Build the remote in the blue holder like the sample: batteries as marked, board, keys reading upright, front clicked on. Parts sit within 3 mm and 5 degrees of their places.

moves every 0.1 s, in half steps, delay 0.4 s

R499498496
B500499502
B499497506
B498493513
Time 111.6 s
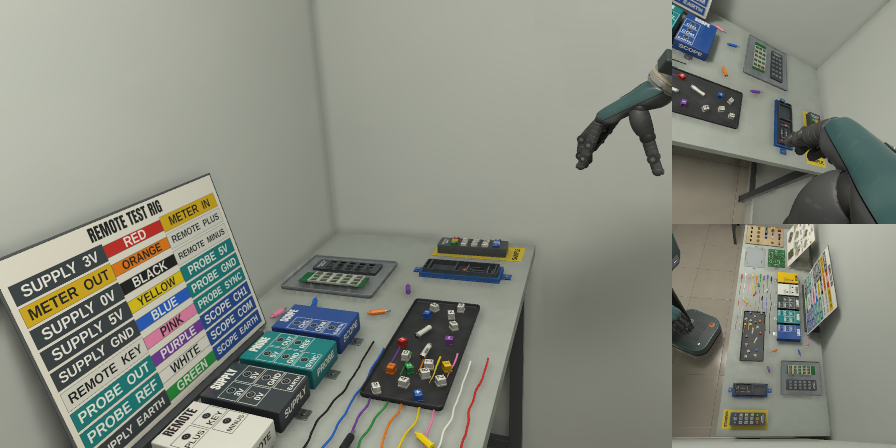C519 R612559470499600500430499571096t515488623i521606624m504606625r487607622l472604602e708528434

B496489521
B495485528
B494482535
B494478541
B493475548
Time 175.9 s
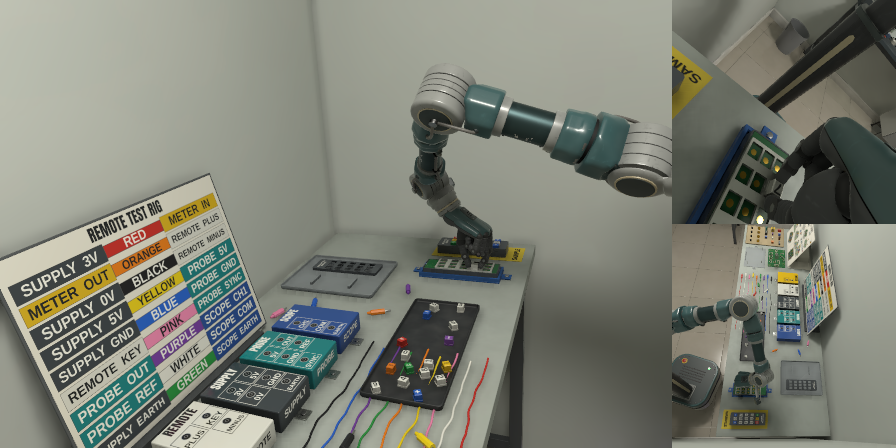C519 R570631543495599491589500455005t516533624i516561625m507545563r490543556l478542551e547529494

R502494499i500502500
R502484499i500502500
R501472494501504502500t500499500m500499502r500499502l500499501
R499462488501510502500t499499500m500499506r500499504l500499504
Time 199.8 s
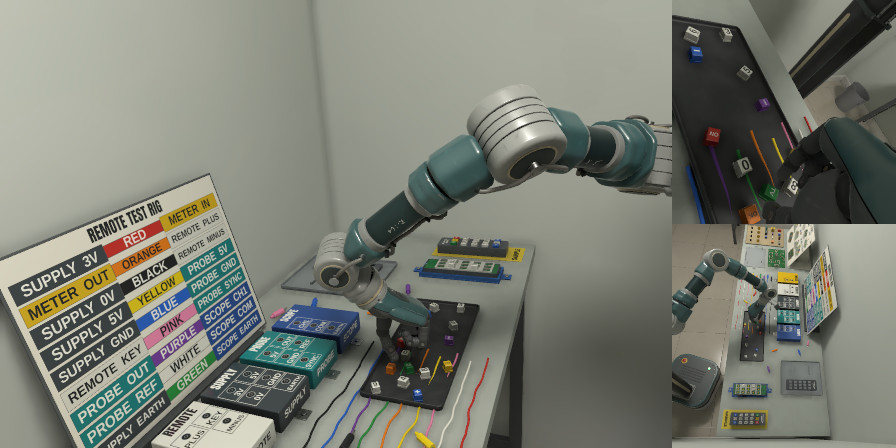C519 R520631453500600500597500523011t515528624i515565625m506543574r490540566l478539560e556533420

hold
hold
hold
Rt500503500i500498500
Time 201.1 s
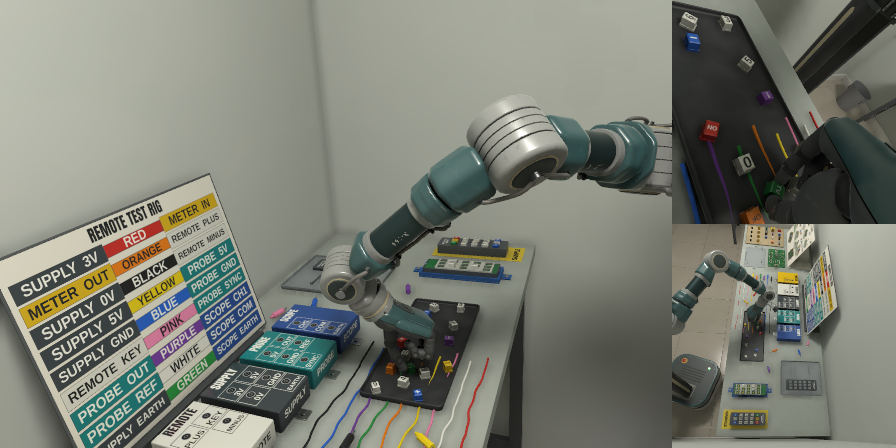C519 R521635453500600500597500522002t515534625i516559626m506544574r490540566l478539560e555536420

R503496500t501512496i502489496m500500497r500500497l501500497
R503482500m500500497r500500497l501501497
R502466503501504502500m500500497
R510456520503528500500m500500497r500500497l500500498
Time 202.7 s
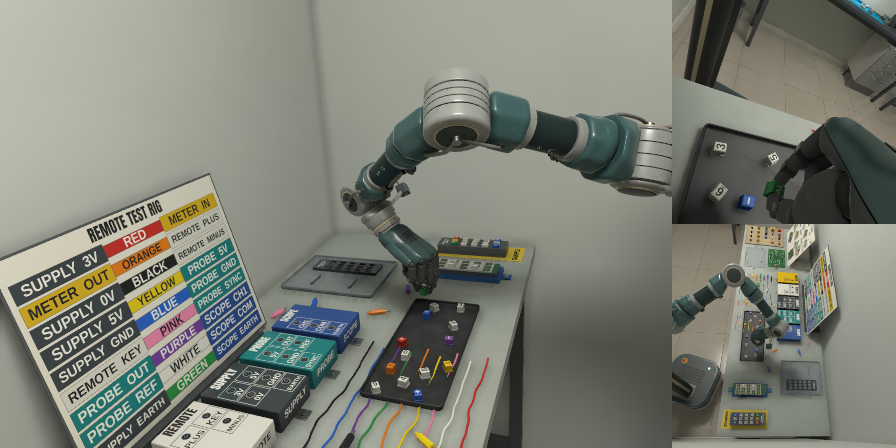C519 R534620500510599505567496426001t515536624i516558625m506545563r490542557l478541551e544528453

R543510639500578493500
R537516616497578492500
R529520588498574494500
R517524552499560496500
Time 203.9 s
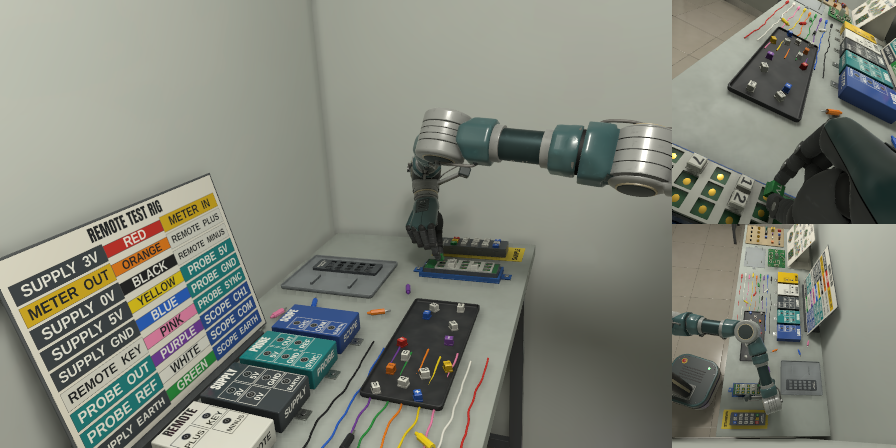C519 R550627552518597483455493411001t515536624i516558625m506545563r490543556l478541551e549549511

R502502496500506503500
R504506495501510504500
R504510495
R502514496
R502514496
R502512499
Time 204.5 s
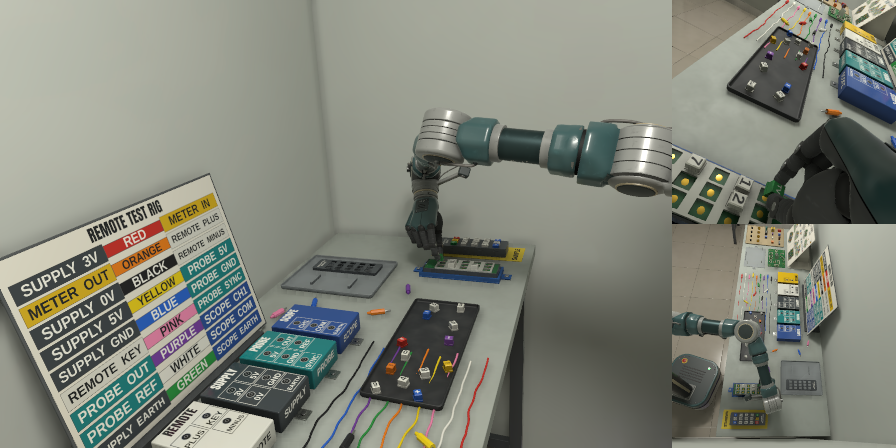C519 R550627552518597483454493412001t515536624i516558625m506545563r490543556l478541551e549549511

hold
R501502502
R500502503
R500502503t503511496
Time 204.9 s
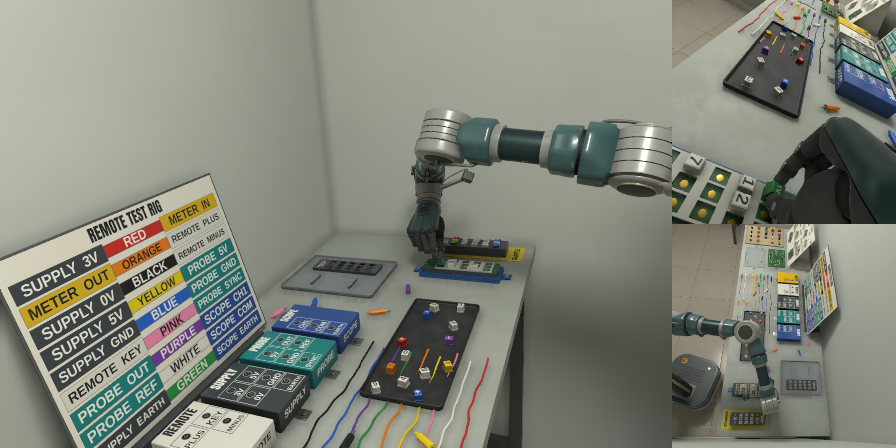C519 R550630551516597483451493413001t515536624i516558625m506545563r490543556l478541551e550549512

R501502502
R503504500501500502500
R503504498505500511500
R506504495510500517500
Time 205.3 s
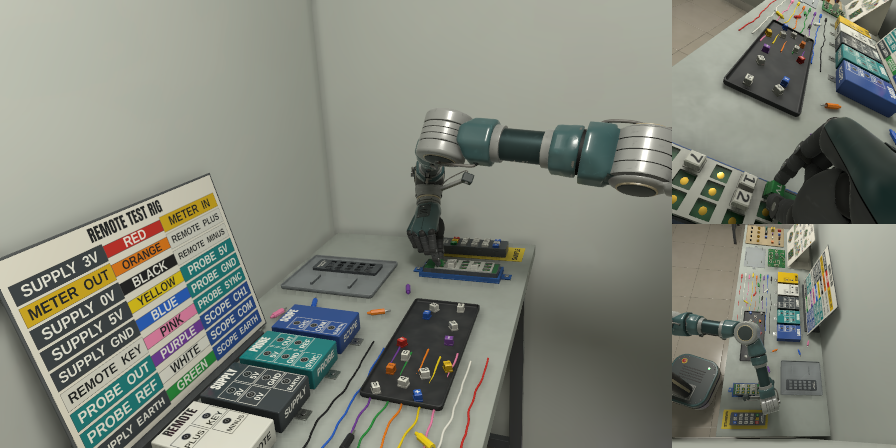C519 R550630552516597483451493413001t515535624i516558625m506545563r490543556l478541551e550549512

R506504495511500515500
hold
hold
hold
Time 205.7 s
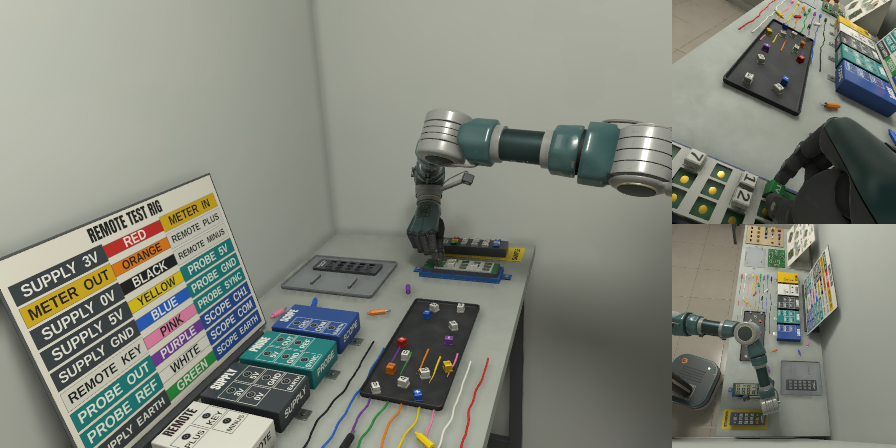C519 R550630552514598484451492413001t516535623i516558625m506545563r490543556l478541551e550549512

R502498499
R502492499
R502486499t501511497
R502480499
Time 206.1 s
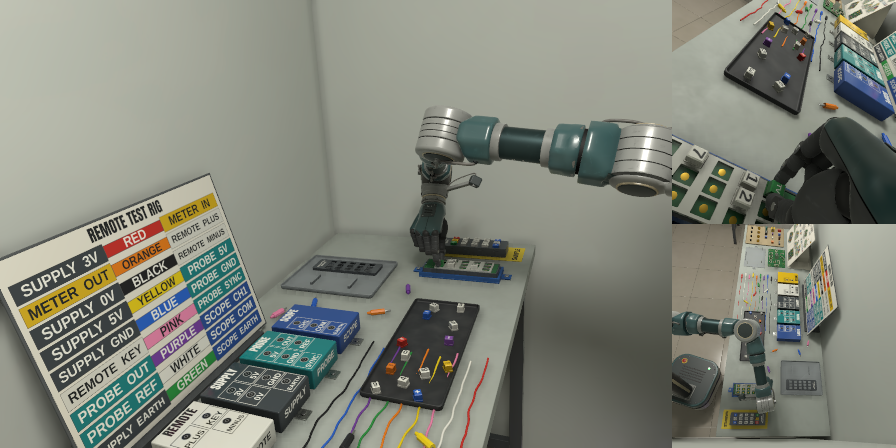C519 R550631552507599488452493413001t516535623i516558625m506545563r490543556l478541551e549548510

hold
hold
hold
hold
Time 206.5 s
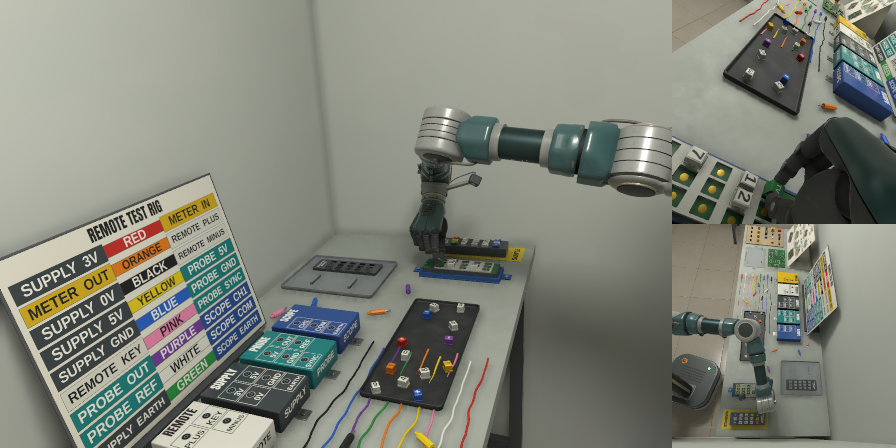C519 R550629552507599488452493413001t516535623i516558625m506545563r490543556l478541551e549547510

hold
R502498496
R502500496
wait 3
R498494501494496492500
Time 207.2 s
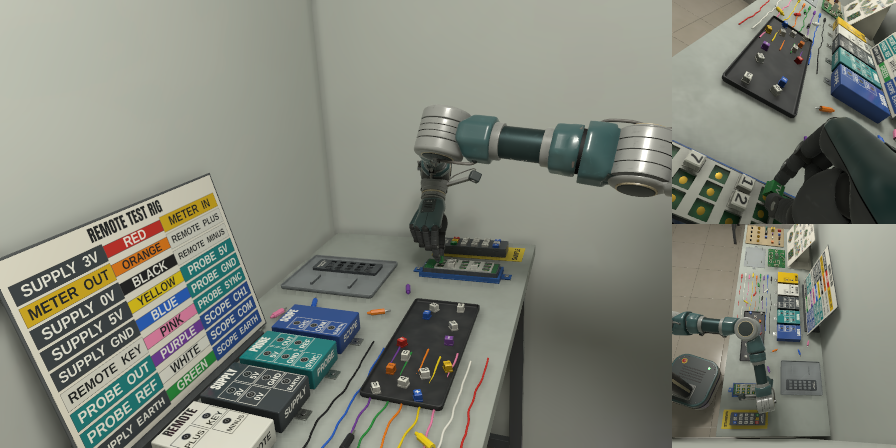C519 R550628552507599488452493413001t516535624i516558625m506545563r490543556l478541551e549547509

R497492502488492484500
R497494502491492484500
hold
hold
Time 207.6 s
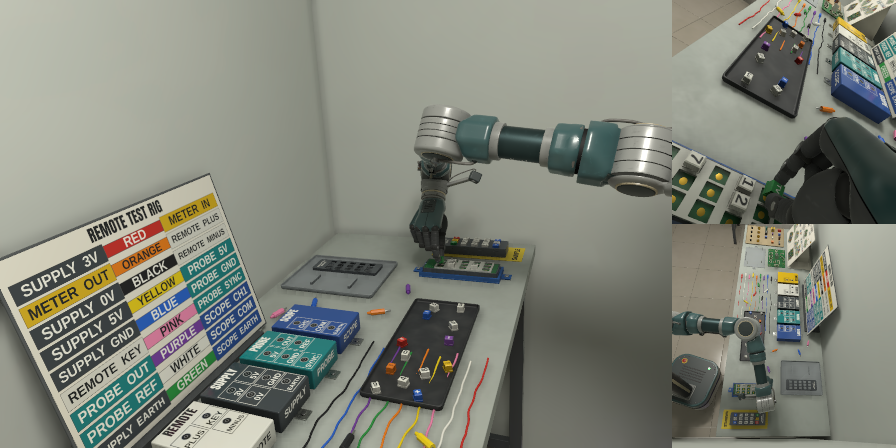C519 R550628552508599488452493413001t516535624i516558625m506545563r490543556l478541551e548547509

R502504496
R500512497
R502516499
R502514499t500511496
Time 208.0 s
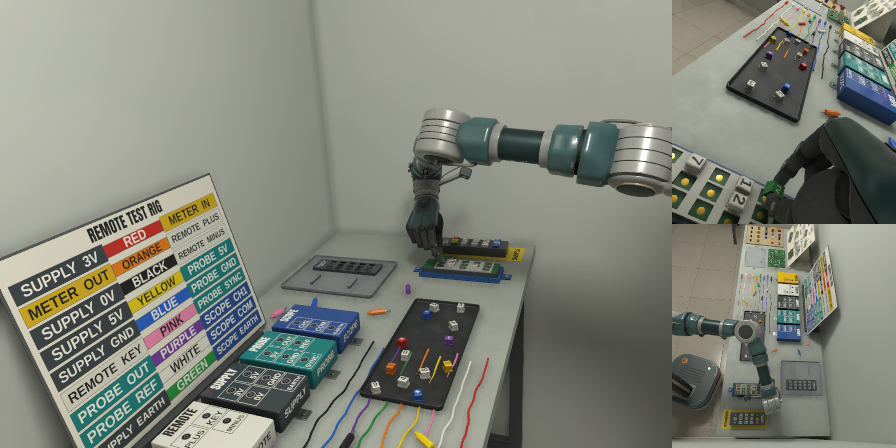C519 R550627552516597483455492411001t516535624i516558625m506545563r490543556l478541551e549548511

R502508499
R501504502
hold
R501500502
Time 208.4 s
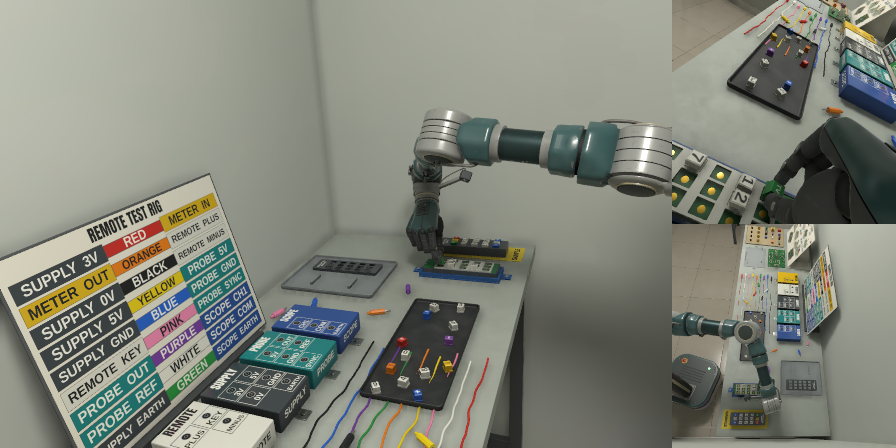C519 R550629552516597483455492411001t516535624i516558625m506545563r490543556l478541551e550549512

R501500502
R500502500500500503500
R505502496505500511500
R508500494513500518500
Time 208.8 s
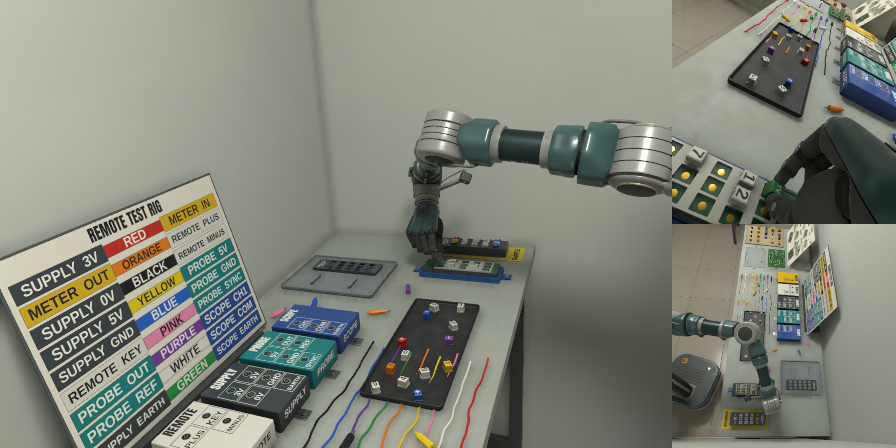C519 R550630552516597483455492411001t515535623i516558625m506545563r490543556l478541551e550549512

R505498494511500515500
hold
hold
hold
